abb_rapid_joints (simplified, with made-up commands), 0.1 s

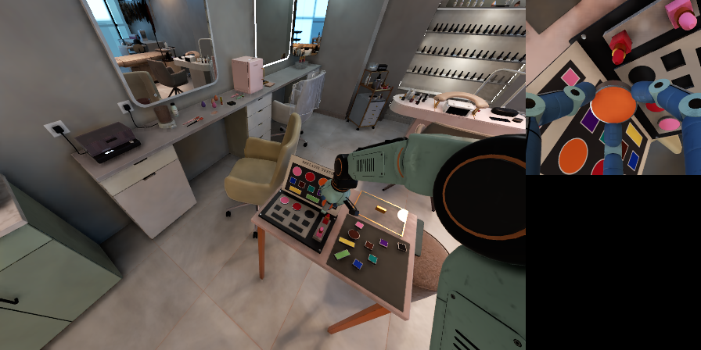R joints -13 25 100 -6 34 -84, 535 121 127, 23 3 -97, -19 98 -2, 38, tips 0 -26 146, 23 13 146, -24 14 146. Torso joints 287. Base. Camera 50 235 689, 69 22 -69, 31 -95 0
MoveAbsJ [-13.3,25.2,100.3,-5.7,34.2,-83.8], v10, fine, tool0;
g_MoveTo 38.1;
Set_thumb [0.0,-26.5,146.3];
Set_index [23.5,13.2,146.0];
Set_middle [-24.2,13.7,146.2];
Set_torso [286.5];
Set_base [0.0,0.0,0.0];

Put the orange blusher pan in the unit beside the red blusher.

MoveAbsJ [-16.1,33.5,89.3,-3.8,44.1,-84.7], v500, fine, tool0;
g_MoveTo 23.2;
Set_thumb [0.0,-15.9,142.5];
Set_index [10.4,5.2,141.0];
Set_middle [-10.7,5.8,140.5];
